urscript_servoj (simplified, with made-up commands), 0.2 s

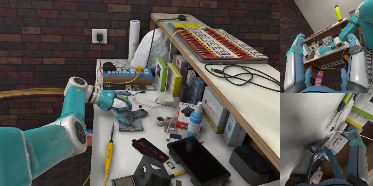R joints 50 20 -5 44 -43 -91 106, 588 -536 32, 3 -91 -42, -26 -41 87, 0, tips 0 -5 121, 75 0 122, 0 5 122, -79 0 119. L joints 37 45 -15 137 -82 46 -85, 335 64 327, 8 -99 -7, -95 -10 31, 126, tips 0 73 123, 73 0 123, 0 -73 123, -73 0 123. Torso joints 362. Camera -131 -443 528, 85 -16 -51, -14 -99 7
right: servoj([0.8776, 0.3484, -0.0819, 0.7645, -0.7434, -1.5820, 1.8433])
right: rq_move(255)
right: set_thumb([0.000, -0.005, 0.121])
right: set_index([0.075, 0.000, 0.122])
right: set_middle([0.000, 0.005, 0.122])
right: set_ring([-0.079, 0.000, 0.119])
left: servoj([0.6507, 0.7926, -0.2567, 2.3858, -1.4299, 0.8028, -1.4915])
left: rq_move(0)
left: set_thumb([0.000, 0.073, 0.123])
left: set_index([0.073, 0.000, 0.123])
left: set_middle([0.000, -0.073, 0.123])
left: set_ring([-0.073, 0.000, 0.123])
set_torso([0.362])

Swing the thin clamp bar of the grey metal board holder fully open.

right: servoj([0.8347, 0.3394, -0.0830, 0.7797, -0.7624, -1.5130, 2.0161])
right: set_thumb([0.000, 0.017, 0.102])
right: set_middle([0.000, -0.028, 0.088])
right: set_ring([-0.077, 0.000, 0.121])
left: servoj([0.6641, 0.7877, -0.2668, 2.3749, -1.4360, 0.8041, -1.4865])
set_torso([0.361])
